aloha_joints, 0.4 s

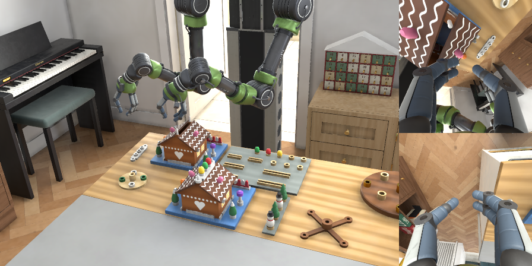R joints 26 -7 133 -37 -92 -127, 384 -445 114, 17 -12 -98, -3 99 -13, 25, tips 0 -21 146, 12 21 147, -12 21 147. L joints -28 25 104 38 -85 162, 517 -139 196, -12 -33 -94, 46 -85 24, 25, tips 0 21 146, 12 -21 146, -12 -20 147. Torso joints 565. Base. Camera 1863 635 951, -79 -39 -48, -41 91 -7
[-0.483, 0.436, 1.813, 0.666, -1.488, 2.829, 0.20, 0.000, 0.021, 0.146, 0.012, -0.021, 0.146, -0.012, -0.020, 0.147, 0.446, -0.118, 2.328, -0.640, -1.608, -2.219, 0.20, 0.000, -0.021, 0.146, 0.012, 0.021, 0.147, -0.012, 0.021, 0.147, 0.565, 0.000, 0.000, 0.000]

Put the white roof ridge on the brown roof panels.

[-0.699, 0.656, 1.392, 0.517, -1.419, 2.664, 0.20, 0.000, 0.021, 0.146, 0.012, -0.021, 0.146, -0.012, -0.021, 0.147, 0.447, -0.118, 2.328, -0.639, -1.608, -2.220, 0.20, 0.000, -0.022, 0.146, 0.012, 0.021, 0.147, -0.012, 0.021, 0.147, 0.565, 0.000, 0.000, 0.000]
